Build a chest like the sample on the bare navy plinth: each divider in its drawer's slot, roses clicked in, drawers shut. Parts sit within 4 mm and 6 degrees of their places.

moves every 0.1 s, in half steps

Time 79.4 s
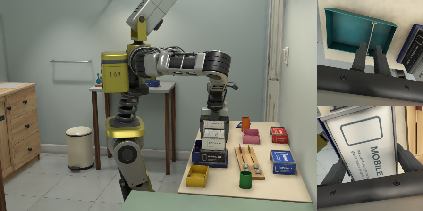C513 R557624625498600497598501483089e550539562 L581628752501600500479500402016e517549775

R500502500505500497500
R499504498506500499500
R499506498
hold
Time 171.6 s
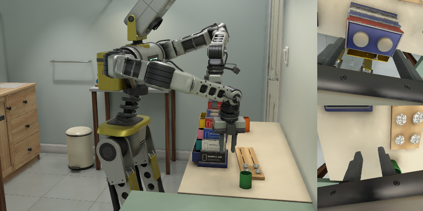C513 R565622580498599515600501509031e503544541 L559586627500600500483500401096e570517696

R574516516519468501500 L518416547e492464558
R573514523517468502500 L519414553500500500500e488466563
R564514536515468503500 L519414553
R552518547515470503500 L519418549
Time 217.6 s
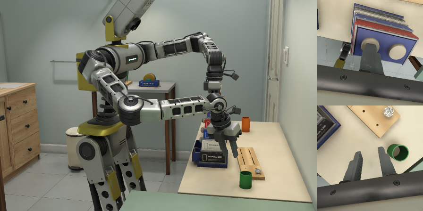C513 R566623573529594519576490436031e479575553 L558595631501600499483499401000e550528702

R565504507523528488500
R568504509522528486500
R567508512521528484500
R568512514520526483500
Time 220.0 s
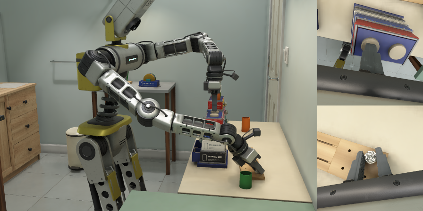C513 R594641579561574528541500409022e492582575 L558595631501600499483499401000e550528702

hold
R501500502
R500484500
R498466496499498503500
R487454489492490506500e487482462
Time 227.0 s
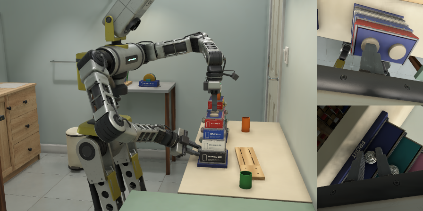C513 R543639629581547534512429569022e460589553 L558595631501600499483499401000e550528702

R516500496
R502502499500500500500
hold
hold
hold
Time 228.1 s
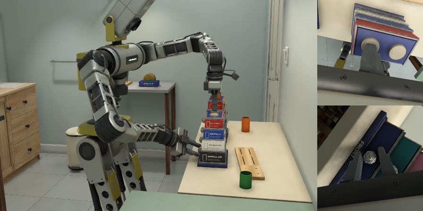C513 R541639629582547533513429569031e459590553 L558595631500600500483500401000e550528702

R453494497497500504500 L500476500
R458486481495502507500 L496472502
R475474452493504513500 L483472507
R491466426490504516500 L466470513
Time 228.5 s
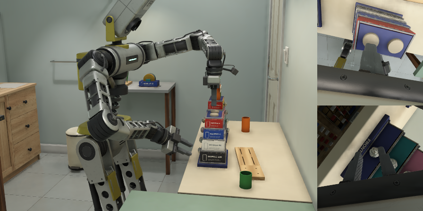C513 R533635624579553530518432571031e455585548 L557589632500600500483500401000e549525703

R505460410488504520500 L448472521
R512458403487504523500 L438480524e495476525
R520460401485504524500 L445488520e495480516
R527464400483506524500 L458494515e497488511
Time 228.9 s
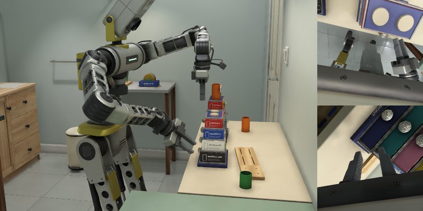C513 R535627606572565523528442576031e454566538 L546584636501600500483500401000e548520708

R534468401483506524500 L477498508
R537470404483504524500
R543470405482504525500
R551472408481504524500
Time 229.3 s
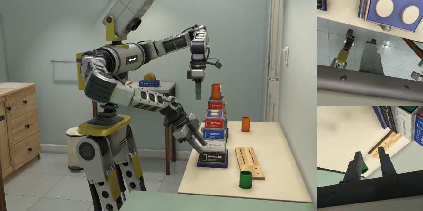C513 R543619582558581510541461582031e458550535 L542584637501600500483500401000e548520709

R559478415481504524500 L500502500
R566484420481504524500
R577490428480502522500
R586498439481502519500
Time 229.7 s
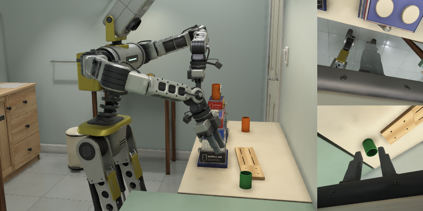C513 R558615564543590496548480585031e471544539 L542584637500600500483500401000e548520708

R588516456481502519500e595500561
R584532470482500516500
R560540485486500512500
R531544495490502507500
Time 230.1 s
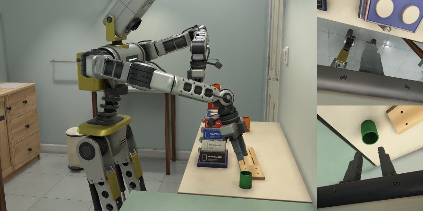C513 R575621557531594485550497587031e490547553 L542584637500600500483500401000e548520708

R512530498493502504500
hold
hold
hold
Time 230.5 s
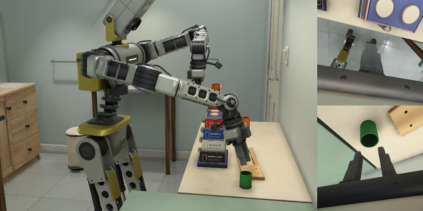C513 R576624557529594482551501586031e493549556 L542584637500600500483500401000e548520708

hold
hold
R497500499
hold
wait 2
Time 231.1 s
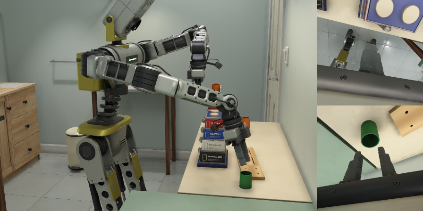C513 R576624557529594482551501586031e492549556 L542584637500600500483500401000e548520708

R501520502500498500526
R503540501
R503552501502498499500
R504550503
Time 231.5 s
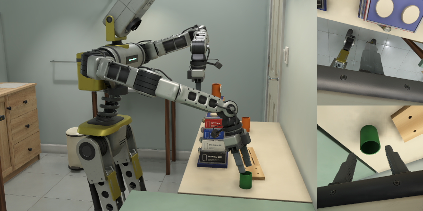C513 R576630557530594483550500587057e493553558 L542584637500600500483500401000e548520708

R501546502
R500536500
R500522500
hold
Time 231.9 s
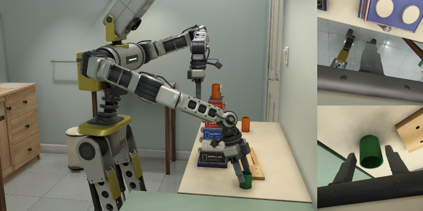C513 R577639557530594483550500587057e494558560 L542584637500600500483500401000e548520708

hold
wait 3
R500498500
hold
hold
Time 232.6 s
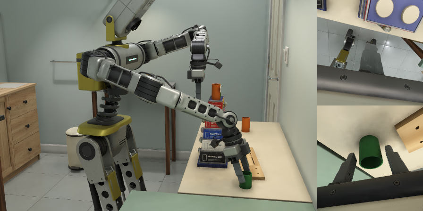C513 R577639557530594483550500587057e494558560 L542584637500600500483500401000e548520708

hold
R500500500500500500481 L508492520
R500496500 L517482545
R499478503 L524474567
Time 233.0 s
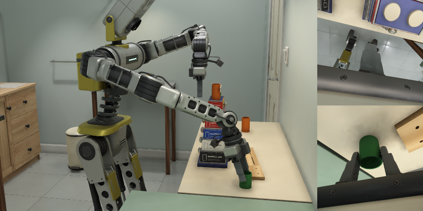C513 R577638557530594483550500587040e494558560 L544581644500600500483500401000e548519714

R499456507e497466486 L526472572
R494434519500494500500 L522474563
R486420537501488502500 L517482545
R478416548501482502500 L509490525
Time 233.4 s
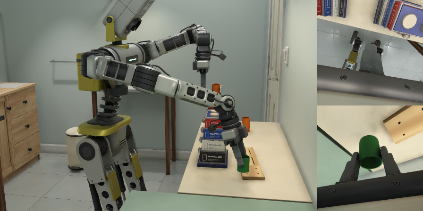C513 R575626561531594485546500589040e492549555 L549577655500600500483500401000e546519727

R472418558500474500500
R467420562500470500500
R465422563500470500500e479450482
R465424566501468502500
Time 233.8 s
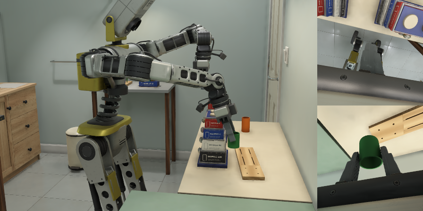C513 R567606576534594492524500597040e486538550 L549576656500600500483500401000e546519728

R462426570501466502500
R462428570501466502500
R463430571501466502500
R467432576500466500500
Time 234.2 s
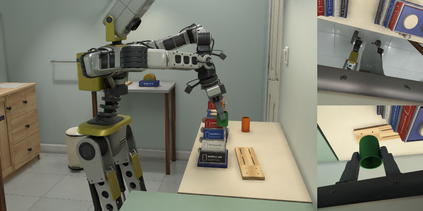C513 R559590592534594501498500600040e483531548 L549576656500600500483500401000e546519728

R471434578500468500500
R476442583501470502500e517466523
R484454585501472502500e522468529
R495478577500476500500
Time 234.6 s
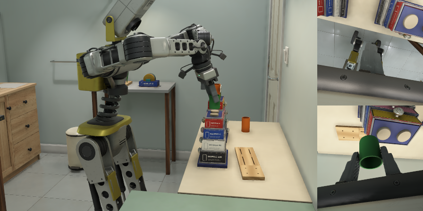C513 R555579608533594508478500598040e486524552 L549577656500600500483500401000e546519728

R503502562500482500500
R507524539500486500500
R506536520500488500500
R504526507
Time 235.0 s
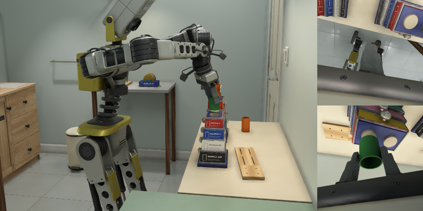C513 R556584617532594511466500594040e491526557 L549576656500600500483500401000e546519728

R501510502
hold
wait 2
R500504500
R500508500502500499500
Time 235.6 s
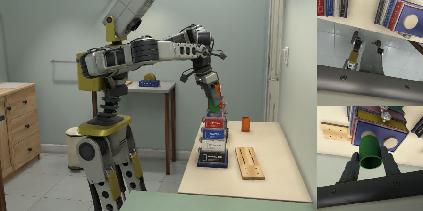C513 R556584617532594511466500594040e491527557 L549576656500600500483500401000e546519728

R499510498
R499508498
R500510500
R500510500
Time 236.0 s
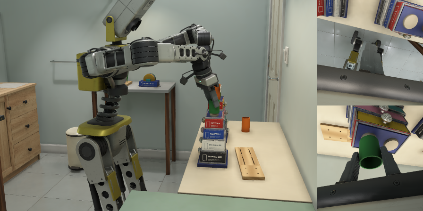C513 R556586617532594512466500594040e491528556 L549576656500600500483500401000e546519728

R498510501
R498508501
R500508500
R500510500
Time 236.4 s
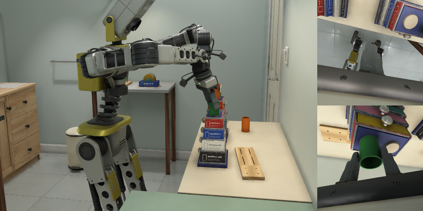C513 R556588617532594512466500594040e491529556 L549576656500600500483500401000e546519728

R497506504
R494502505
R492500506
hold
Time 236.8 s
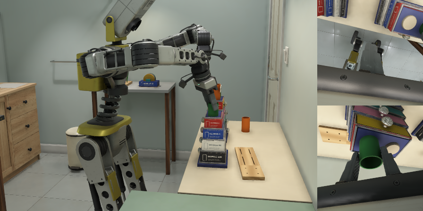C513 R555589618533594512466500594040e491529556 L549576656500600500483500401000e546519728

hold
R504500500
R508500498
R508500498
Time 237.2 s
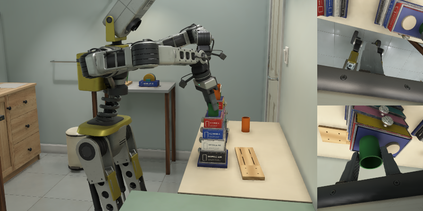C513 R555589618533594512466500594040e492529556 L549576656500600500483500401000e546519728

hold
R500500500
R497502499
hold
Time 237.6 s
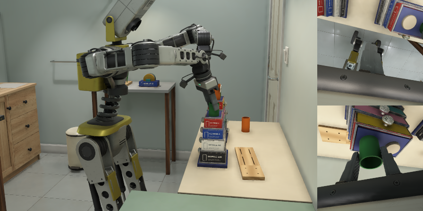C513 R556589618532594512466500594040e492529556 L549576656500600500483500401000e546519728

hold
hold
hold
R500502500500500500516 L522508511499504498540e498502510
R500498500 L545516521498508496540e498510522
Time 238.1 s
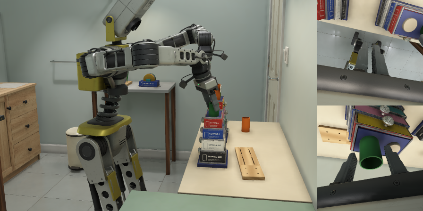C513 R555590618533594512466500594056e492529556 L552578658501600500481500402024e545519729

R501482502 L567522533497514495540e497518529
R500464500 L579526542499520494519e496522531
R500456500 L583530547498522492500
R497454499 L582532549497522490500
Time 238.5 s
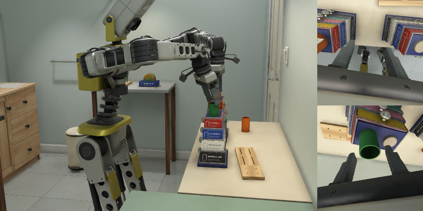C513 R555583618533594512466500594056e491526556 L567583665505600498469499405058e545524736

R487458493 L582532554497524490500
R472464485e476476483 L579532556497524490500
R448476478 L575532558497524490500
R429486472 L573532561494526489500
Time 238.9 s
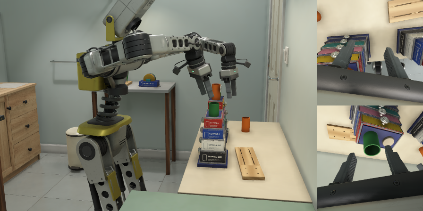C513 R549576615533594512466500594056e485522552 L584590677511599494452500412058e543530743

R423492466 L569534563494526489500
R427494464 L567534567494526489500e487518527
R446494465 L563534569495526491500
R466494470 L556534572494526492500
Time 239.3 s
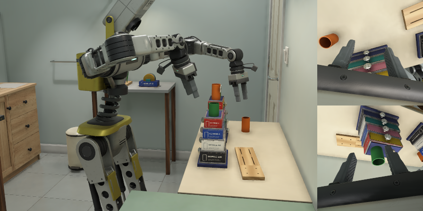C513 R533574607533594512466500594056e473523543 L600598694516598486434500425058e540535750

R484498483 L552538577494526492500
L546540580494526492500
L538540582494524492500
L529542582494522492500
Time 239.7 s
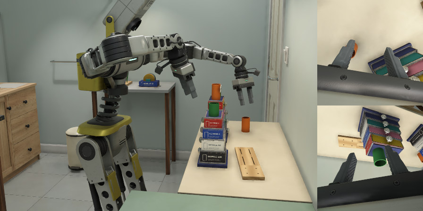C513 R532573606533594512466500594056e470523542 L610607711518596477421500438058e537541755

L519546580493522495500
L511548573494520497500e493518508
L503546553495514496500
L500538530498508496500
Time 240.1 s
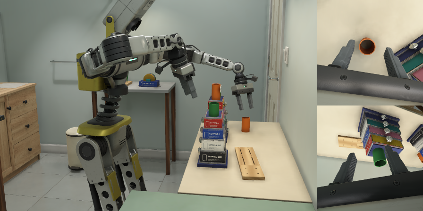C513 R532574606533594512466500594056e470523542 L612617725517594471414499448058e535546757

L498522513
L499506503500502500500
hold
hold
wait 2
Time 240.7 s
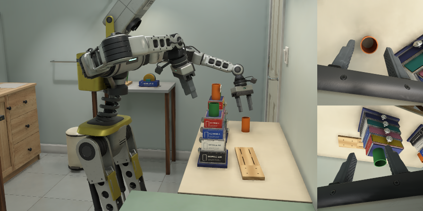C513 R532574606533594512466500594056e470523542 L612619726517594470414500449058e535547757

L499520498
L499540498
L500550500
L500550500
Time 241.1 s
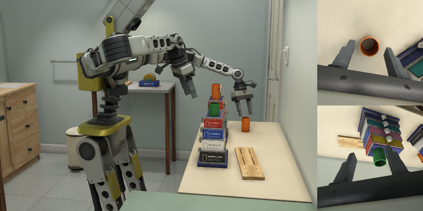C513 R532574606533594512466500594056e470523542 L612625726517594470414499450058e536550755

L500546500
L500536500
L500520500
hold
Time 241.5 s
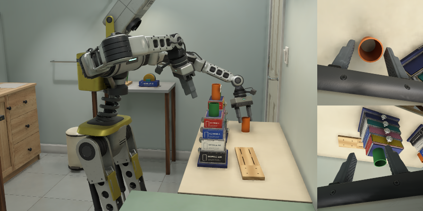C513 R532574606533594512466500594056e470523542 L612634726517594470414499450058e537554753

hold
hold
L500500500500500500481
hold
hold
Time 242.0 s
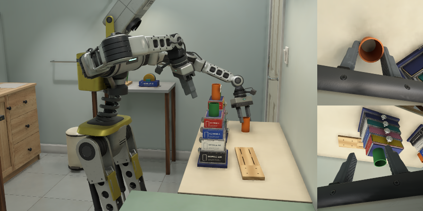C513 R532574606533594512466500594056e470523542 L612634726517594470414500450041e537554753

hold
L500488500
L501468497
L496448484500502500500
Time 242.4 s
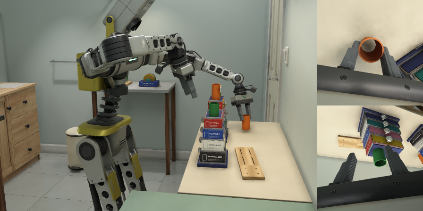C513 R532574606533594512466500594056e470523542 L612629725517594470414500450041e536553754

L491432462500504500500e494462514
L486426444500504500500
L482430431500504500500
L476436424500504500500
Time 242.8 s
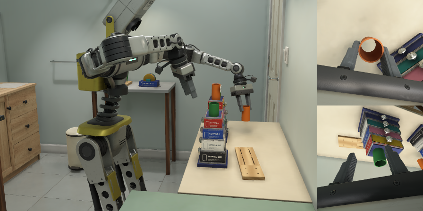C513 R532574606533594512466500594056e470523542 L608614712516594470412500452041e535545757

L473440419500504500500
L470444416500504500500
L466448414500506500500e510476485
L464450415498506501500e513472482
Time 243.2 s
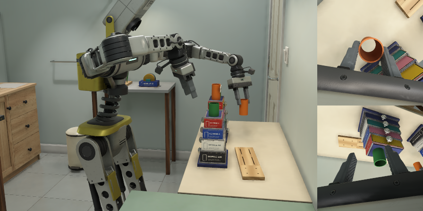C513 R532573606533594512466500594056e470523542 L601602694516594470411500455041e536540755

L463450416498506501500
L460452415
L458454416500504500500
L455456418500506500500
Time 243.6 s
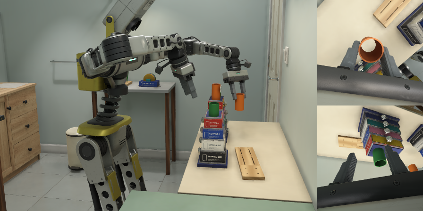C513 R532574606533594512466500594056e470523542 L593593678515594469409500458041e540536750

L452456417500506500500
L452458417500506500500e518472461
L450460418e518470457
L447462420498504501500e517474455
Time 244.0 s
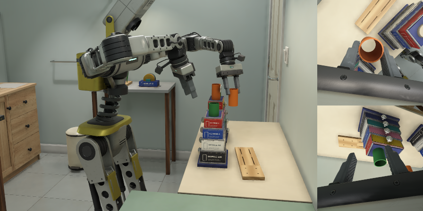C513 R532574606533594512466500594056e470523542 L582583660514594469408501461041e544530742

L443464421498506501500e515474451
L439466422500506500500
L435468423500504500500
L436478430498504501500
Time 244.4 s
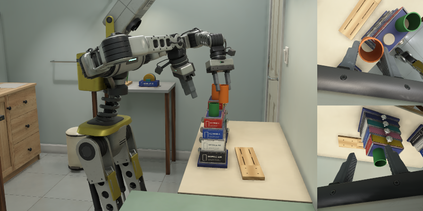C513 R532574606533594512466500594056e470523542 L567575641512594468406500465041e546525730

L440492437
R500500500 L452506451500502500500
L469522471e505498475
L483526489e502500487
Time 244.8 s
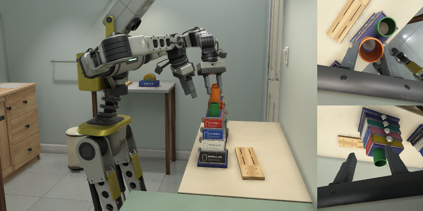C513 R532573605533594512466500594056e470523542 L559577632512594468406500466041e548523722

hold
hold
hold
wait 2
L501504502
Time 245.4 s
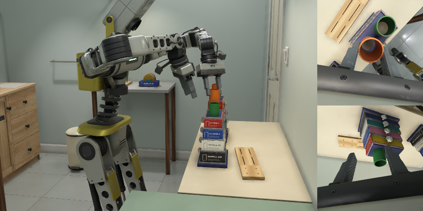C513 R532574606533594512466500594056e470523542 L558578632512594468406500466041e548523721

L501508502
L501512502
L500510500
L500510500
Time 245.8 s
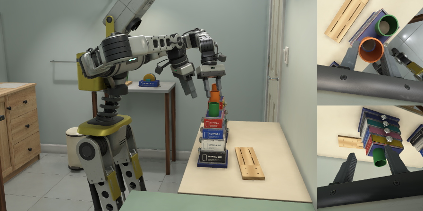C513 R532574606533594512466500594056e470523542 L558580632512594468406500466041e548524722

L500510500
L500510500
L500510500
L500510500
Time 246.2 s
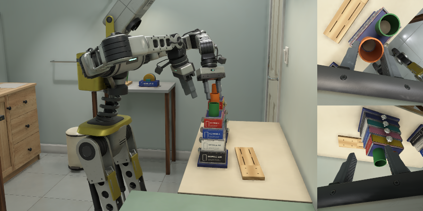C513 R532574606533594512466500594056e470523542 L558583632512594468406500466041e549525722

L500510500
hold
hold
hold
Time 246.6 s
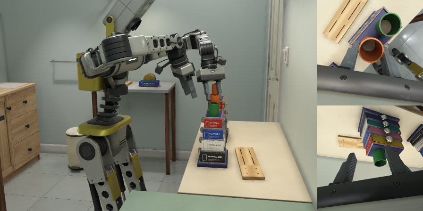C513 R532574606533594512466500594056e470523542 L558584632512594468406500466041e549526722

R500478500 L500500500500500500515
R500452500e494474505 L500498500
R500430500 L500482500
R500424500 L500464500
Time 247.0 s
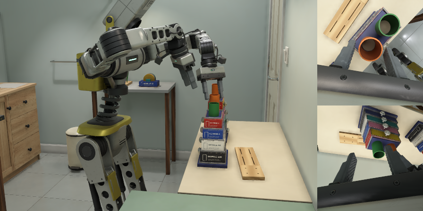C513 R532562605533594512466500594056e469519543 L558581632512594468406500466056e549525722

R500434500 L500454500
R500452500 L500450500
R500474500 L500438500e491470500
R500492500 L500424500e489462497
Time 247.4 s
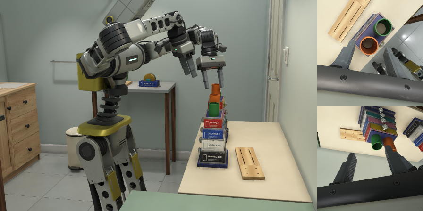C513 R532554605532594512466500594056e469515544 L558569632512594468406500466056e547520722

L500412500e488462495
L502408499e487464493
L500410500e486464491
L500416500e487466489
